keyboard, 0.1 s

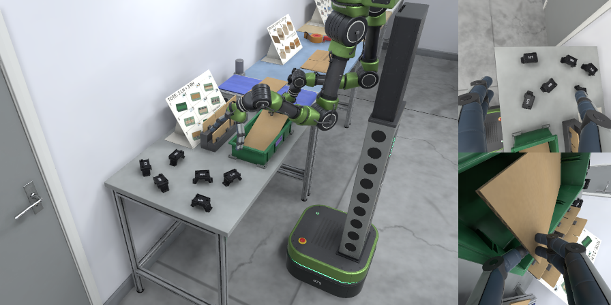R 225 1053 1847, -74 62 -24, -48 -75 -47, 0, tips 0 -9 146, 12 8 145, -12 7 145. L -23 863 1317, -38 91 -17, -75 -19 63, 126, tips 0 75 145, 12 -74 147, -12 -74 147. Base. Camera 2032, -1 58 81, 100 1 0

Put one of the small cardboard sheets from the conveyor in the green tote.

R> thumb 0 -14 6 index 0 10 5 middle 0 9 5
